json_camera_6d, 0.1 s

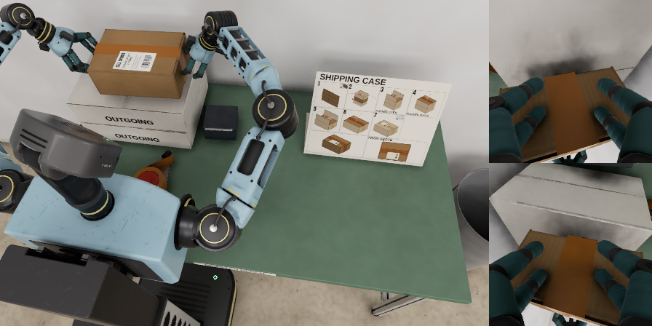R -166 -312 1055, -48 19 86, -8 96 -26, 57, tips 19 -37 131, 19 37 131, -19 37 131, -19 -37 132. L -486 -334 1078, 56 27 78, 8 -96 27, 58, tips 19 37 131, 19 -37 131, -19 -38 131, -19 37 131. Base. Camera 1062, -2 -51 -86
{"right": {"position": [-0.166, -0.312, 1.055], "rotation": [0.875, 0.193, 0.443, -0.080, 0.962, -0.262], "gripper": 0.057, "thumb": [0.019, -0.037, 0.131], "index": [0.019, 0.037, 0.131], "middle": [-0.019, 0.037, 0.131], "ring": [-0.019, -0.037, 0.132]}, "left": {"position": [-0.486, -0.334, 1.078], "rotation": [-0.824, 0.094, 0.559, 0.076, -0.959, 0.273], "gripper": 0.058, "thumb": [0.019, 0.037, 0.131], "index": [0.019, -0.037, 0.131], "middle": [-0.019, -0.038, 0.131], "ring": [-0.019, 0.037, 0.131]}, "base": [0.000, 0.000, 0.000]}

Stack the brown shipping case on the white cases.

{"right": {"position": [-0.174, -0.313, 1.053], "rotation": [0.869, 0.202, 0.451, -0.086, 0.961, -0.264], "gripper": 0.058, "thumb": [0.019, -0.037, 0.131], "index": [0.019, 0.037, 0.131], "middle": [-0.019, 0.034, 0.131], "ring": [-0.019, -0.037, 0.132]}, "left": {"position": [-0.476, -0.333, 1.074], "rotation": [-0.816, 0.085, 0.571, 0.086, -0.960, 0.265], "gripper": 0.058, "thumb": [0.019, 0.038, 0.131], "index": [0.019, -0.037, 0.131], "middle": [-0.019, -0.034, 0.131], "ring": [-0.019, 0.032, 0.131]}, "base": [0.002, 0.002, 0.000]}
